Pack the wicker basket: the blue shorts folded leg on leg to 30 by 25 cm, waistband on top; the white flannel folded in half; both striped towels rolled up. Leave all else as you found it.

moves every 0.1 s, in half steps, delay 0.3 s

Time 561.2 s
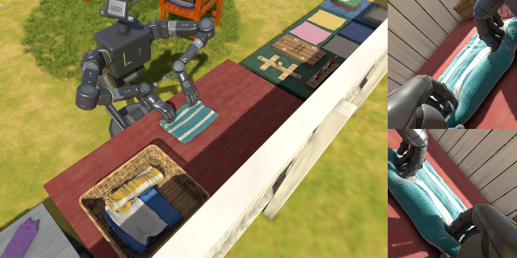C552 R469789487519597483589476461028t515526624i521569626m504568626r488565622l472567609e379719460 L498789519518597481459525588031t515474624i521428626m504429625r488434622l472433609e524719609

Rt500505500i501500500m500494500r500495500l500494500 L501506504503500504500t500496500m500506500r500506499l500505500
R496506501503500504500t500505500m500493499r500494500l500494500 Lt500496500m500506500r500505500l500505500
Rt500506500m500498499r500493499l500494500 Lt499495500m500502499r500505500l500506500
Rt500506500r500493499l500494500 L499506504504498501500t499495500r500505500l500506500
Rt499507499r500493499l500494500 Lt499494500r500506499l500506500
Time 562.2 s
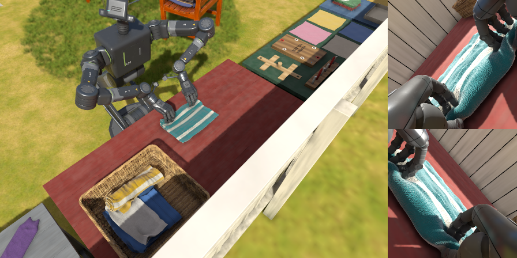C552 R469789487518597483589477462017t515534626i521568625m504564626r486555623l472550610e379719460 L498789519517597483458523588019t516465625i521429626m504432626r487447622l472450610e524719609

Rt504533482r501495498 L501506504504500501500t499494500
Rm501487495r501495498 Lt499494500
Lt499494499
L501508504t500491496i499507498m500503499r501487500l500489500
Lt502476490i499516496m500509498r501489500l500487500
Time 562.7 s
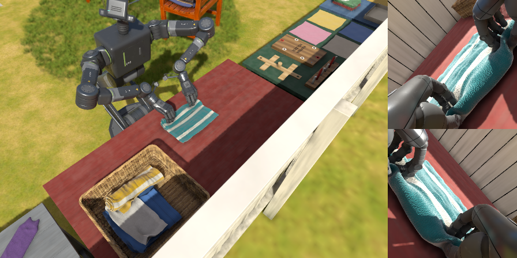C552 R469789488518597484589477461008t516542623i521566625m503564626r487559622l473561610e380719461 L498789519516597483459522588013t516459625i521429626m504432625r487451622l472451610e524719609

Lt503465482i499523493m501512496
Lt504465481i499523493m501512496
Lr500498500
hold
hold
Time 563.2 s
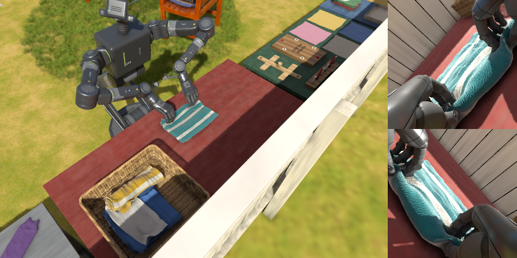C552 R469789488518597484589477461008t516542623i521566625m504565626r488559621l473561610e380719461 L498789519516597483458522588003t515451624i521432625m504433625r488441621l472438610e524718609

R493502505503500506500 L497502505505500503500
R487498508505500507500 L493498509507500505500
R484488513510500511500 L490488512510500511500
R482480513514500514500e495464507 L488480514514500514500
R486472511517502517500e500454510 L490474512519498517500
R491470508517502519500e502458510 L491470510519500517500
R497472505515500518500e501470508 L495472505517500515500
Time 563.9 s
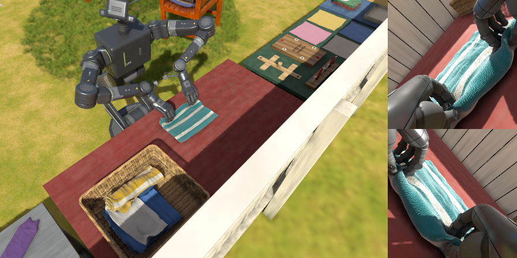C552 R468788489514598488590483461008t516542623i521566625m504564626r488559621l473561610e379717461 L497788520512598487458517589003t515451623i521433625m504433625r488440621l472438610e524717609

R498478502512500512500e501480506 L498478502512500512500
Re499482504
L498496502
hold
hold
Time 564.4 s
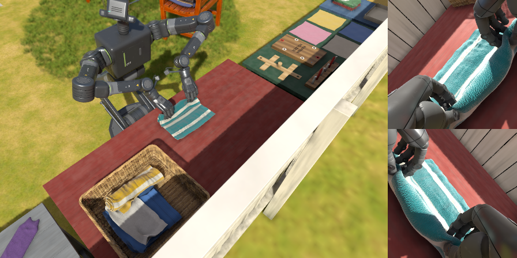C552 R466782491501600500591499459007t517542623i521565625m504563626r488558621l473561610e378708462 L496782522500600500456500590003t515451624i521434625m504434625r488440621l472438610e522709610

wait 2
R502494498503500504500 L504494497503500504500
R505490495508500509500 L509490492507500507500
R512484488513500514500 L518486485512500512500
R516484485517500517500 L521484480517500517500
R519486481519500519500 L526486475519500519500e491486473
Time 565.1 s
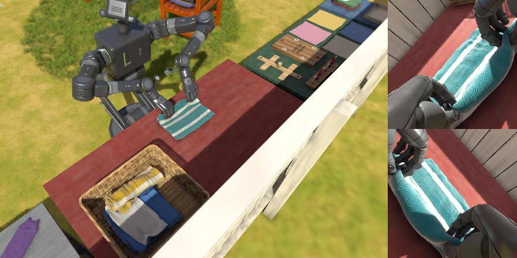C552 R466782491500600500591500459007t517542623i521565625m504563626r488558621l473561610e378707463 L496782522499600501456499590003t515451624i521434625m504434625r488440621l472438610e522709610

R521490478520500521500 L526490473522500521500
R521494478522500521500 L526494473522500521500
R523498478522500521500 L524498476522500523500
R524500476522500521500 L525500478520500521500
R526500475520500523500 L525502478520500521500
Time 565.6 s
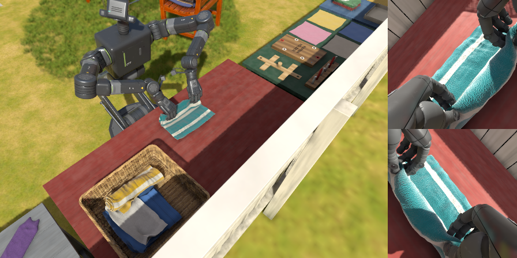C552 R470779487484598515590521461007t517542623i521565625m504563625r488557621l473561610e384706464 L501779517484598516458479588002t515452624i521434625m504434625r488440621l472438610e520707604

R524502476520500523500 L524500476522500521500
R524504476522500521500 L524502476522500523500
R524508474522500521500 L524508476522500521500
R524512474522500521500 L525514478522500521500
R525518478520500521500 L524518476522500521500
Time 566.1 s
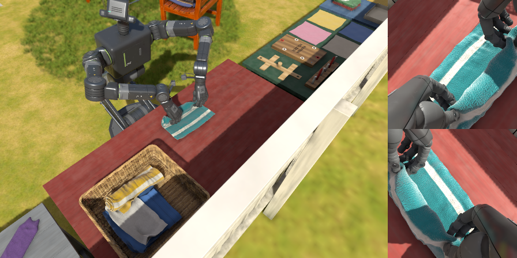C552 R475779482468590530585541466007t517542623i521564624m504563625r488557620l473561610e392710465 L506779512469590530463459583002t515452624i521434625m504434625r488440621l472438610e519711596

R523522478517500519500 L523522478519500519500
R517520483515500516500 L517520483514500514500
R510514488510502512500 L512514490510500511500
R505504495
R500500500500500502500
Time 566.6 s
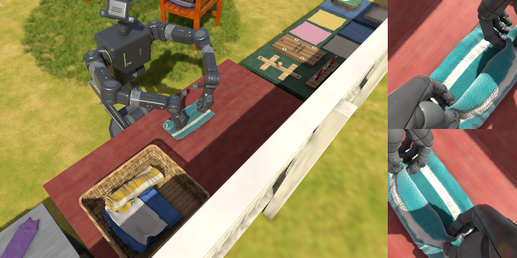C552 R481783476454577544576560475006t517542623i521564624m504562625r488556620l473561610e406720470 L512782507454576545472439575002t515452624i521434625m504435625r488440621l472438610e514721580

L498498502
R498498502500500500500
R498498500
R500498500498500498500t502526486i499486495m500491496r500501500l499501500e505494503 L500498502500500498500t504472485i500517494m500508497r500498500l500498500
R500496498495500495500t500506496i500497499m500501499r499509501l499508500 L502496500495500495500t501495496i500505498m500500499r500491501l500491500
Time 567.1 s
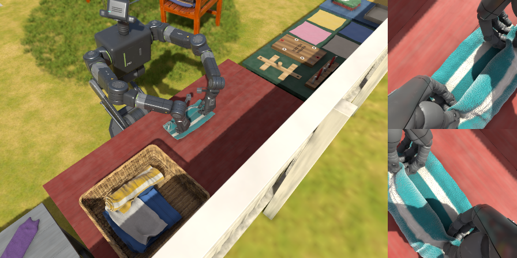C552 R482784475450572548572565478006t517542623i521564624m504562625r488556620l473561610e412723473 L513784505450572548476435572002t515452624i521435625m504435625r488440621l472438610e511724575

R502494498490500489500t498483501i500509501m500512500r500514501l499513500 L504494497490500489500t500520501i500493500m500491500r500486501l499485500e506484511
R503492495486500486500t498474501i500513501m501514500r500517501l499516500 L504492497486500486500t499532501i500488501m500488501r500490500l499485500
R504492497481500481500t498473501i500514501m501513500r500514500l501512499 L504490497483498481500t500533500i500487501m500489501r500490499l501490499
R504490497480500479500t499485500i500507500m500506500r500508500 L504492497480500479500t500518499i500493500m500495500
R502490498478500477500t500496500i500502500m500501500 L504490497478500477500t500505500i500499500m500499500
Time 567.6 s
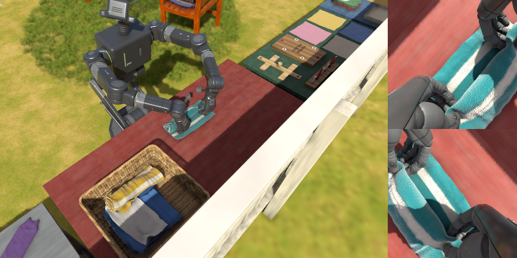C552 R483784474453576545575561475020t516534623i521569625m504570625r488567621l472571610e409720472 L514784504453576545473439574016t515462624i521431625m504430625r488429622l471427610e512722577

R502490498478500479500i500499500 L502490498478500479500t500499500
R502492498478502477500 L502490498476500478500
R504492497478500477500t500501500 L504492497478500477500
R505492495478500477500e475478494 L506494497478500477500e509480527
R505492495478500479500e479478497 L505494495478500479500
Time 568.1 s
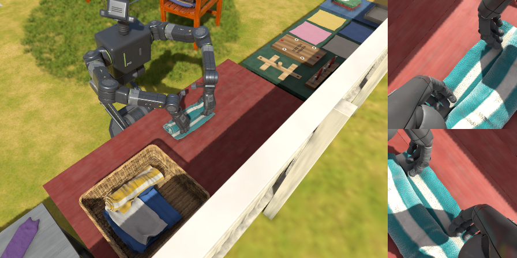C552 R484783473466588532583544467049t515515624i521578625m504578625r488578621l473580609e402716468 L516783503466588533464456582048t515485624i521422626m504422625r488422621l473420609e516717585

R505494495480500479500e481482497 L505494495478500479500
R505494495478500477500 L505492495478500477500
R503496495478500477500 L506494497478500477500
R504492497478500477500 L504492497478500477500
R500486500480500479500 L500486500479500481500
